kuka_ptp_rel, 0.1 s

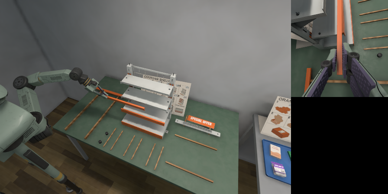R joints -62 109 71 121 57 55 34, 646 -178 1030, 20 -62 -76, -97 1 -26, 10. Torso joints 619. Base. Camera 58 -803 1796, 64 31 -70, 42 -91 -2

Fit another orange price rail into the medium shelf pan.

PTP_REL {A1 5.79, A2 0.00, A3 -0.04, A4 -3.51, A5 0.52, A6 3.27, A7 -4.01}
GRIP(0.0)
